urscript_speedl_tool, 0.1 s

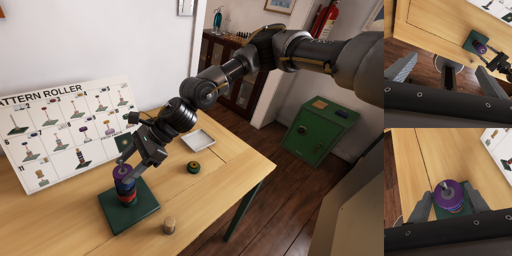R -138 417 322, -64 67 -37, -50 0 87, 60. L -325 70 182, 0 100 0, 64 0 77, 110. Camera 582, 7 62 78, 99 -11 0

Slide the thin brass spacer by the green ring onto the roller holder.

speedl(in_tool([-0.082, 0.005, -0.139, 0.00, 0.00, 0.00]), a=5) # right
rq_move(115) # right
speedl(in_tool([0.000, 0.000, 0.000, 0.00, 0.00, 0.00]), a=5) # left
rq_move(0) # left
